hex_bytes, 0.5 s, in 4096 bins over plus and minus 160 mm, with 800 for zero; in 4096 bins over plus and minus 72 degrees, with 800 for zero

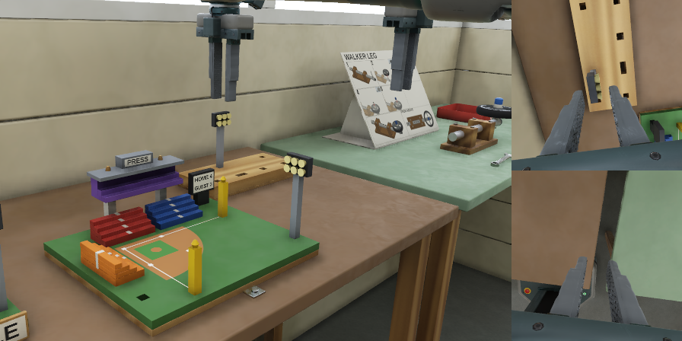R 319 135 1107, 0 100 0, 69 0 72, 28. L -64 171 1104, 0 100 -1, 72 -1 -70, 35. Base. Camera 367, 1 29 96, 100 -4 0

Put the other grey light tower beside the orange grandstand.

8007FB7FF800800800C8D7FF7F6839800800800BA5800800800
